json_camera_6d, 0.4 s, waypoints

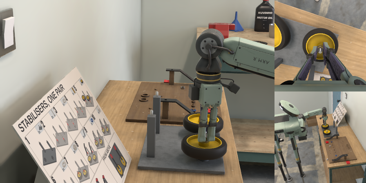R 183 112 1178, -1 95 30, 15 30 -94, 16. Base. Camera 551, 0 -95 -30
{"arm": {"position": [0.183, 0.112, 1.178], "rotation": [0.989, -0.038, 0.144, 0.149, 0.302, -0.942], "gripper": 0.016}, "base": [0.000, 0.000, 0.000]}

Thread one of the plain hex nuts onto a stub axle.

{"arm": {"position": [0.183, 0.113, 1.178], "rotation": [0.999, 0.016, -0.033, -0.036, 0.305, -0.952], "gripper": 0.031}, "base": [0.000, 0.000, 0.000]}
